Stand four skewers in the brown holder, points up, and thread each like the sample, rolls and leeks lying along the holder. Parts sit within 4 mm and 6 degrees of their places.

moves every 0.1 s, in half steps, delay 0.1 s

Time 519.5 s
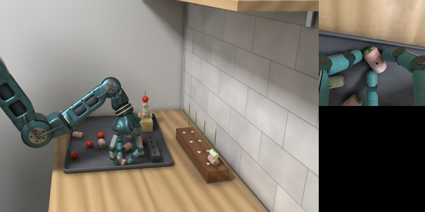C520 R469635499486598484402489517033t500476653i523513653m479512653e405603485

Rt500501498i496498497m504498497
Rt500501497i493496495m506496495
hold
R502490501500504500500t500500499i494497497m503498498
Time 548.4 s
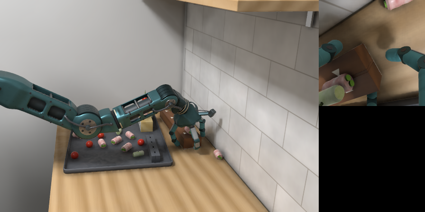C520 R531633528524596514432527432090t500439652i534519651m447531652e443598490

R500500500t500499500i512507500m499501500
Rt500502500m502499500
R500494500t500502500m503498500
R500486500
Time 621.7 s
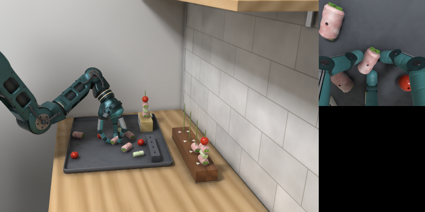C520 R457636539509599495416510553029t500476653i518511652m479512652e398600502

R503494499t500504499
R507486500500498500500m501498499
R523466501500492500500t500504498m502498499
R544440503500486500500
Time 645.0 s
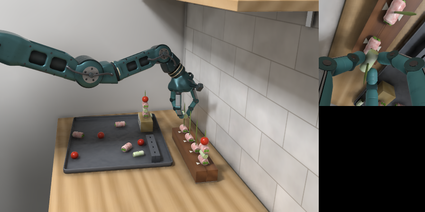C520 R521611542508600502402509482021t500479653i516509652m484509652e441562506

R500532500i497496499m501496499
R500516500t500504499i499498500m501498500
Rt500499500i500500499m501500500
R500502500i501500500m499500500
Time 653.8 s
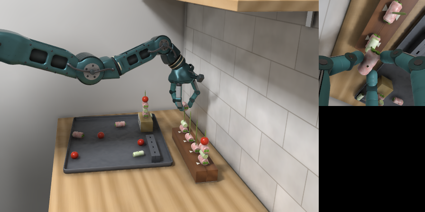C520 R522604542508600501402509480029t500477652i520511652m480511652e442560507

R498546499i500497500m500498500
R500526500t500503499i500498500m500498500
R500512500500500500500t500501500i500499500m500499500
Rt500499500i501500500m499500500
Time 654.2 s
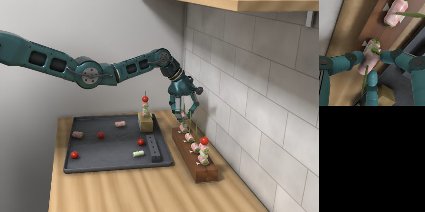C520 R521614542509600501402509480029t500477652i520512652m480511652e441563506

Rt500499500i501501500m499501500
Rt500498500i502501500m498501500
R500500500t500498500i503502500m497502500
Rt500494500i505503500m495503500
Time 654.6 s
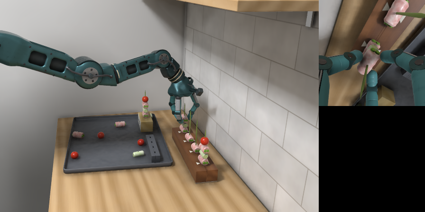C520 R521614542508600501402508480032t500475652i521512652m479512652e441563506

Ri505503500m495503500
Rm496503500
R500498500t500499500i501501501m499501501
R500490500t500504499i496497499m505497499
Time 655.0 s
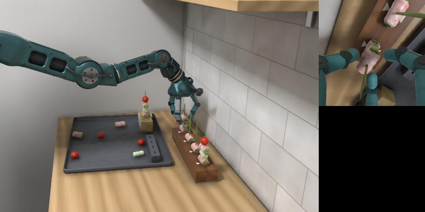C520 R521614542508600501402508480044t500469652i526515652m474515652e441562506

R500476500t500502500i499500500m501500500
R500448500i498499500m502499500
R501422498502502501500t500504499i495497499m505497499
R498412496509508504500t500501500i500500501m501500500
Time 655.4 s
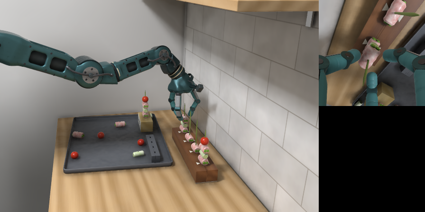C520 R521609542508600501402508480040t500471652i525514652m476514652e442562506

R493418493520518506500t500504499i496498499m504497499
R489444488534532511500t500499501i502501501m497502501
R487472484545544516500
R483494479554552520500t500498501
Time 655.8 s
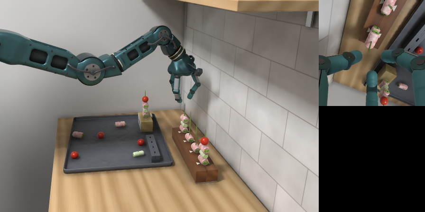C520 R520592541506599515400506495033t500474652i522513652m479512651e444560504

R480500479559558520500
R479504481558558522500
R479504481559558523500
R478504483559558523500
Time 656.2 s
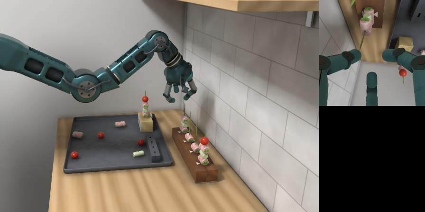C520 R516591538507585552407486534038t500472652i524514652m476514652e441571494

R478504483556560524500
R478504483555560525500
R477504484557558526500
R477504484557558526500
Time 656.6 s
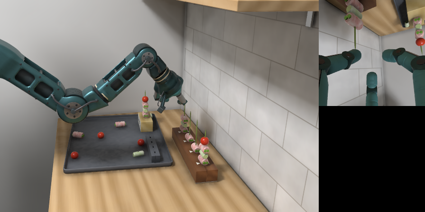C520 R512591534524559577433452557038t500472652i524514652m476514652e433585486

R476504486556560528500
R476502486555560530500
R476502486554560531500
R477502487554560531500
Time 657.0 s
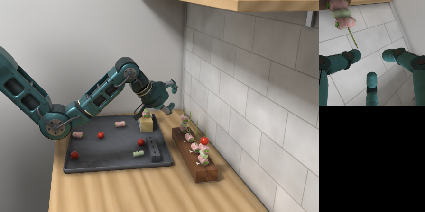C520 R507591531550533580472419551038t500472652i524514652m476514652e420595481

R476502489552560533500
R476500489552558533500
R477500487550560534500
R477500487550560536500
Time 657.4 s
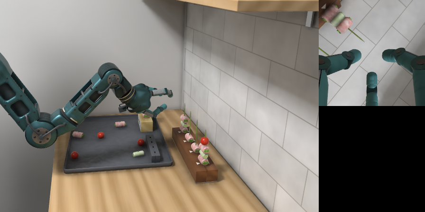C520 R503591528576520561510402519038t500472652i524514652m476514652e410602481

R479498488549560538500
R479498488548560540500
R479498488548560540500
R479498488547560541500
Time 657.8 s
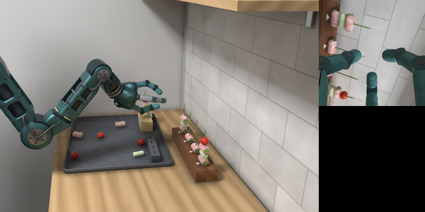C520 R498591525591527531535410474038t500472652i524514652m476514652e406603483

R480498487546558543500
R480496487545558545500
R481496485544560546500
R481496485542560548500
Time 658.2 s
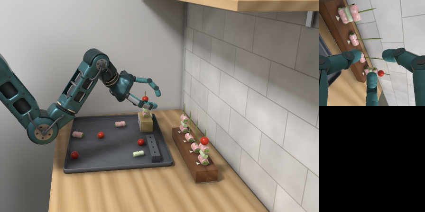C520 R493591521587549504538439431038t500472652i524514652m476514652e410600487

R481498485540558549500
R482498483539558550500
R481498482540558551500
R481498482539558553500
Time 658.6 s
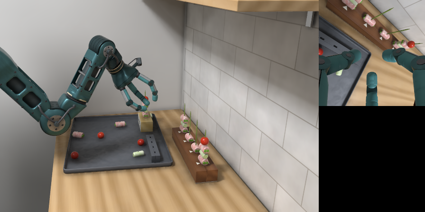C520 R489591518562578490517474405038t500472652i524514652m476514652e419594490

R482504480536556553500
R482524480533556554500
R483548482532554556500
R485570483527546550500
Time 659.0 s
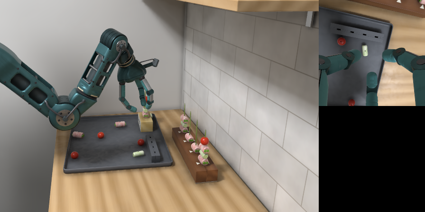C520 R484594514524597496480501402038t500472652i524514652m476514652e427589487

R487578487522538539500
R490562491513524523500
R494536494507512512500
R498516499
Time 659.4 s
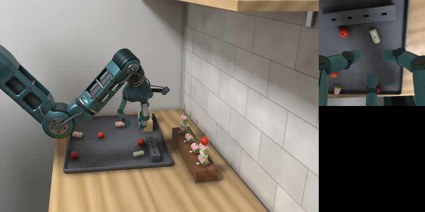C520 R480608511495599509452506412038t500472652i524514652m476514652e424593480

hold
hold
R500500500500500500500
hold
R500508500e498508499
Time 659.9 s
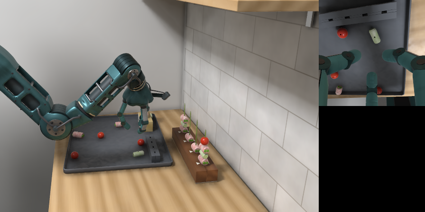C520 R480610511493599511451506413038t500472652i524514652m476514652e423594480

R500526500e498526499
R500542500e498540499
R500550500e496546499
R500550500e496544499
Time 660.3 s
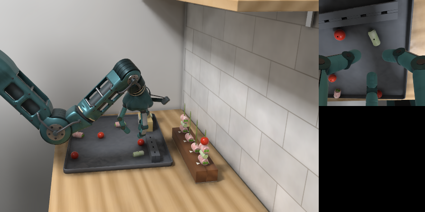C520 R480615511493599511451506413038t500472652i524514652m476514652e423598480

R500544500e498542499
R500530500e504538501
Re506524502
hold
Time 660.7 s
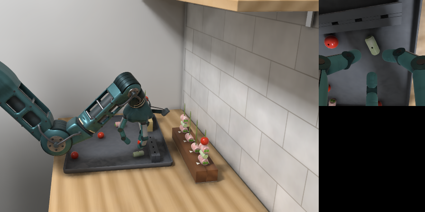C520 R480625511493599511451506413038t500472652i524514652m476514652e423607479

hold
R500502500
hold
R500502500
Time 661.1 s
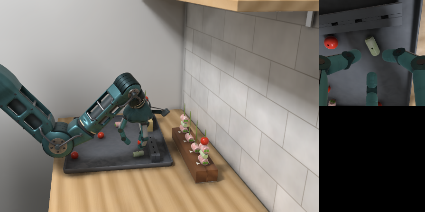C520 R480625511493599511451506413038t500472652i524514652m476514652e423608480

R501508503500502500500
R502516504500506500500
R502524508500510500500
R502528508500514500500
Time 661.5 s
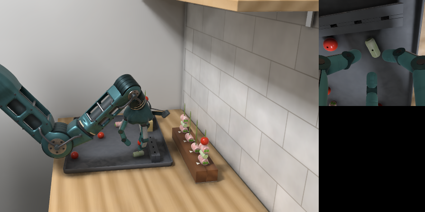C520 R480627512493599511449506414038t500472652i524514652m476514652e422609480

R502530508500512500500
R501530506499508497500
R502524504499504497500
R500520500t500503500i498499500m502499500
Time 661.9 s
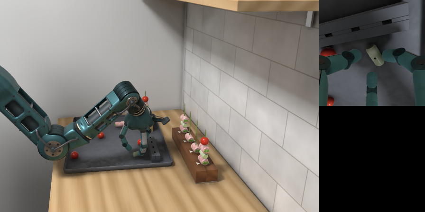C520 R481633513494599511442506419038t500472652i524514652m476514652e419611480

R500512500t500508500i493496500m507496500
R500506500t500512500i490494500m510494500
Rt500512500i490494500m510494500
R500502500t500501499i499499499m501499499
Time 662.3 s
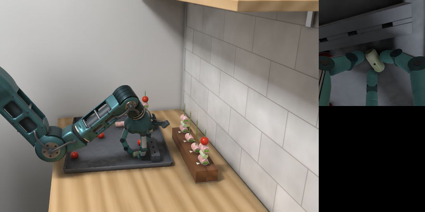C520 R481635513495599511442506419026t500479653i519511653m481511653e417612480

Rt500500498i496498497m504498497
hold
Rm503499498
R502492501499498497500m502500499
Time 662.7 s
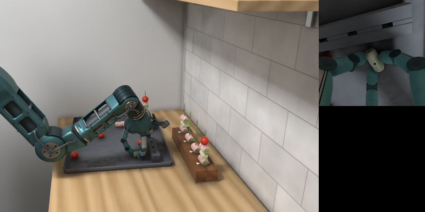C520 R481636513495599511442506419023t500482652i519511652m483510652e417612480

R503478502496494492500m502500499
R509450508488486482500i495497498m502500499
R515424513480476469500m502500499
R522408517469466457500m503500499
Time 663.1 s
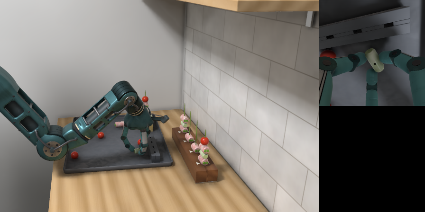C520 R482631514501600507446506416023t500482651i519511652m483510652e419611482

R525402520460458449500m503500499
R528400519455454448500m503500499
R531402519453454449500m503500499
R529406517452454450500m503500500
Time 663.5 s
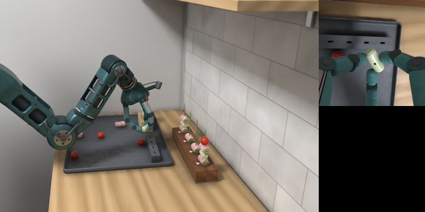C520 R488610517537592486474496404023t500482651i519511652m483510651e423606491

R529414515448454453500m503500500
R530438513445454456500m503501499
R531464511443454459500m503501499
R530486509439454461500m503501499
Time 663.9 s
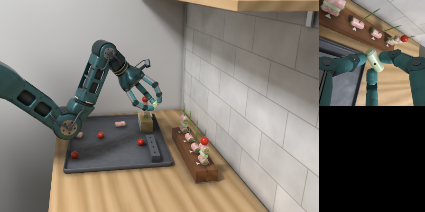C520 R496591520572564475500463407023t500482651i519511652m483510652e423603499

R532498507438454463500m503501499
R531504504436454469500m503501499
R531504501434454472500m503501499
R531502497434454477500m503501499
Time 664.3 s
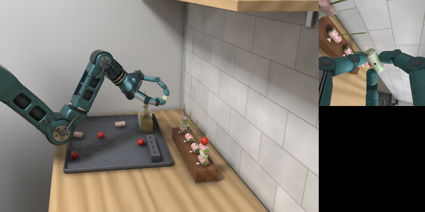C520 R503589522593532482513425436023t500482651i519511652m483510652e416608498

R532502495434454480500i494497497m503501499
R532502492434452484500m503501499
R530502491430452489500m503501499
R531500490430454493500i495497498m503501500
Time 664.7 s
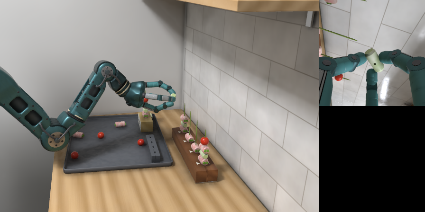C520 R510589521599513505514402484023t500482651i518511652m483510651e415611493

R532498488430454496500m503501500
R531496487431452499500m503501499
R530498484430452503500m503501499
R530498484431452509500m503501499
